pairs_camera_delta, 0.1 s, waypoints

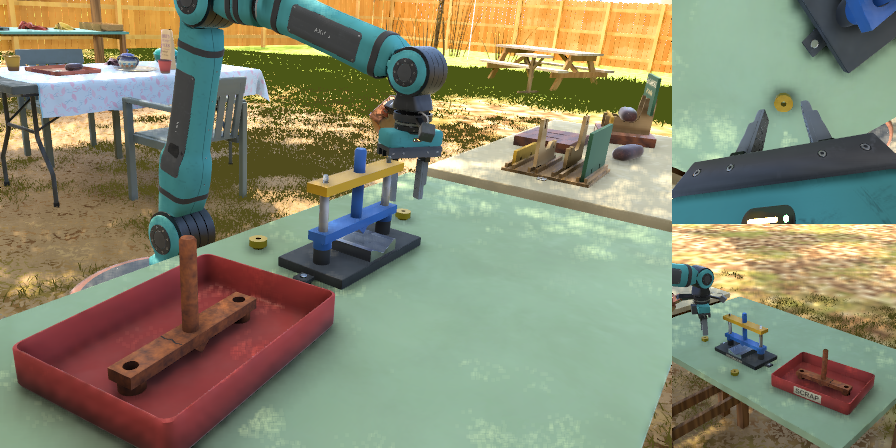R 130 -58 1102, -6 94 34, -92 9 -39, 47. Base. Camera 372, 6 -94 -35

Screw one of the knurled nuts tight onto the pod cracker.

position x=+0 y=+15 z=+6 rotation rx=+0.0 ry=+0.2 rz=+0.1 | base forward=+1 left=+0 turn_left=+0.0
